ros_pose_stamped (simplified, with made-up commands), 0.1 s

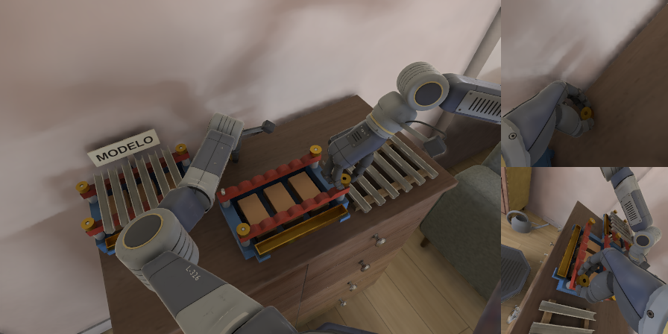R 364 -127 1034, 1 -2 -100, 28 96 -1, 19, tips 15 28 125, 24 60 125, 6 64 125, -10 43 56, -22 42 51. L 663 -5 918, 0 0 -100, -94 35 0, 22, tips 15 -27 124, 24 -63 125, 6 -64 125, -10 -40 66, -22 -39 60. Base. Camera 115 224 1588, 56 -28 -78, -53 -85 -7
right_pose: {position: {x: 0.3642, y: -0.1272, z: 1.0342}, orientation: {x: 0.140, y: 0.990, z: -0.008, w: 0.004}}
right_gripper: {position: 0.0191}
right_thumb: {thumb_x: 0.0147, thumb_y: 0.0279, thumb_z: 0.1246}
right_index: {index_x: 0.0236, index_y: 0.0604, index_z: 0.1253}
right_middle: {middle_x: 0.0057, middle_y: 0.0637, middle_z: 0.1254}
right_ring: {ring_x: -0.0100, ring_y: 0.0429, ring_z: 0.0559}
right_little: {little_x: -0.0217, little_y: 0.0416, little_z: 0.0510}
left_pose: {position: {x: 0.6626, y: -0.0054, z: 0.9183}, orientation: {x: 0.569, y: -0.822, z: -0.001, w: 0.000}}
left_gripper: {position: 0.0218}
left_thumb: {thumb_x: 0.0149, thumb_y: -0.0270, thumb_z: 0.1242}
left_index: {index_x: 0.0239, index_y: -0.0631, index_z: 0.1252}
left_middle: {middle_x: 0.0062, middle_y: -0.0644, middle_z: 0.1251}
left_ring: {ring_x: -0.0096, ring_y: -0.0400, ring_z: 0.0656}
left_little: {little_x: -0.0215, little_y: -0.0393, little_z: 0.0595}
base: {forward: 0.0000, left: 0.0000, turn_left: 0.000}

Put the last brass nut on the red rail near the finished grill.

right_pose: {position: {x: 0.3645, y: -0.1271, z: 1.0344}, orientation: {x: 0.140, y: 0.990, z: -0.007, w: 0.004}}
right_gripper: {position: 0.0036}
right_thumb: {thumb_x: 0.0136, thumb_y: 0.0398, thumb_z: 0.1220}
right_index: {index_x: 0.0229, index_y: 0.0566, index_z: 0.1242}
right_middle: {middle_x: 0.0057, middle_y: 0.0547, middle_z: 0.1214}
right_ring: {ring_x: -0.0101, ring_y: 0.0432, ring_z: 0.0556}
right_little: {little_x: -0.0213, little_y: 0.0415, little_z: 0.0510}
left_pose: {position: {x: 0.6627, y: -0.0053, z: 0.9182}, orientation: {x: 0.569, y: -0.822, z: -0.001, w: 0.000}}
left_gripper: {position: 0.0050}
left_thumb: {thumb_x: 0.0169, thumb_y: -0.0450, thumb_z: 0.1192}
left_index: {index_x: 0.0229, index_y: -0.0561, index_z: 0.1232}
left_middle: {middle_x: 0.0062, middle_y: -0.0574, middle_z: 0.1221}
left_ring: {ring_x: -0.0097, ring_y: -0.0400, ring_z: 0.0628}
left_little: {little_x: -0.0205, little_y: -0.0393, little_z: 0.0565}
base: {forward: 0.0000, left: 0.0001, turn_left: 0.000}
